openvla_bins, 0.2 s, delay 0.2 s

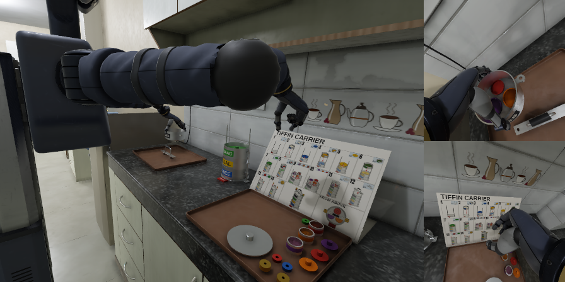R 240 -46 695, -8 84 54, 99 0 15, 16, tips 15 25 124, 15 69 126, 6 43 74, -10 40 66, -21 39 60. L -241 -58 1412, 0 96 26, -80 15 -58, 96, tips 16 22 117, 21 -118 117, 4 -117 119, -13 -114 117, -28 -108 100. Base. Camera 426, 4 -97 -23

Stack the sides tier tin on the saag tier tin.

128 128 128 128 128 128 45 128 128 128 128 128 128 128 128 128 128 128 128 128 128 128 151 115 101 128 128 128 255 128 127 129 128 128 129 128 128 128 128 128 128 128 128 128 128 128 128
